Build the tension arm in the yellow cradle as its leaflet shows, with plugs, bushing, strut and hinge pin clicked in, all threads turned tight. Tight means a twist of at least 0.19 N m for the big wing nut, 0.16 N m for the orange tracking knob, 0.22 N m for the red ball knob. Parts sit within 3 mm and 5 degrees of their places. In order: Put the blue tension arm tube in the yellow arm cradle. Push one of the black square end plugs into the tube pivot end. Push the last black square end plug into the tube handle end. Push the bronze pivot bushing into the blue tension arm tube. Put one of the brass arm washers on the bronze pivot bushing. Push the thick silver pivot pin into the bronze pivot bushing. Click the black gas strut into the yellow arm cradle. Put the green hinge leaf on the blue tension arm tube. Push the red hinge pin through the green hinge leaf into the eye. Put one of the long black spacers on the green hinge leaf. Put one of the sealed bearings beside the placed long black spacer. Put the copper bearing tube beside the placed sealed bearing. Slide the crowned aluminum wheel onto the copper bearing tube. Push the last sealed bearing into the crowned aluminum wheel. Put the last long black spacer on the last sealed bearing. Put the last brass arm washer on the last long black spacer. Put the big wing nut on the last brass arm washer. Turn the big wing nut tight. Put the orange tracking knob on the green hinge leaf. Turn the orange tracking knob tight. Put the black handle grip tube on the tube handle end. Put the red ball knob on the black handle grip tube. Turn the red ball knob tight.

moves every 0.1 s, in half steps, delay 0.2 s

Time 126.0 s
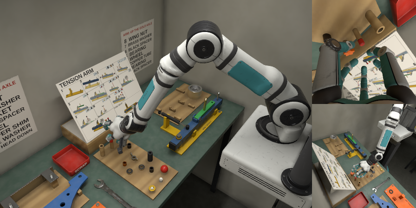C538 R454709470453570554455428554063t500451646i523493646m520528646r480528646l476493646e537577429

hold
R501500498
hold
hold
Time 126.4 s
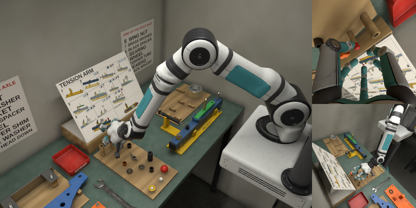C538 R451711469450565558458424549063t500451646i523493646m520528646r480528646l476493646e534582427

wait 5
R504496502
R506496502
hold
hold
R504512502502498501500
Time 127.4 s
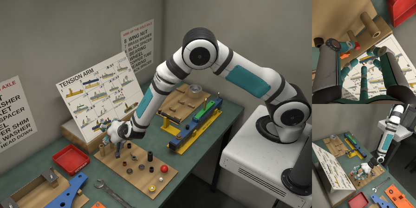C538 R451710469450565558458424549063t500451646i523493646m520528646r480528646l476493646e534582427

R504524502
R504530502
R504528502
R504524500
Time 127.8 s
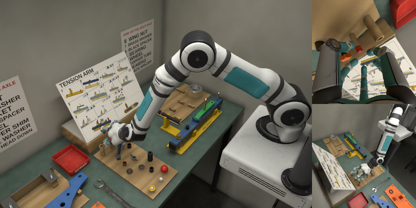C538 R451714469449564558457423548063t500451646i523493646m520528646r480528646l476493646e533584427

R504516500
R503508499
R502500501
hold
